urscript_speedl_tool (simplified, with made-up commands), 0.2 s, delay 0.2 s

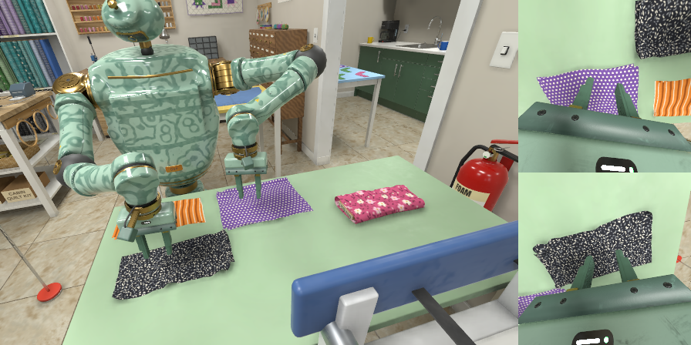R -263 454 423, -5 100 -1, -97 -5 -24, 40. L -49 429 602, 3 100 -9, -99 4 10, 40. Base. Camera 1338, -3 51 86, 100 5 0

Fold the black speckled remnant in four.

right: speedl(in_tool([0.000, -0.002, 0.000, 0.00, 0.00, 0.00]), a=5)
right: rq_move(162)
left: speedl(in_tool([-0.001, -0.001, 0.000, 0.00, 0.00, 0.00]), a=5)
left: rq_move(163)
set_base([-0.027, 0.215, -0.01])
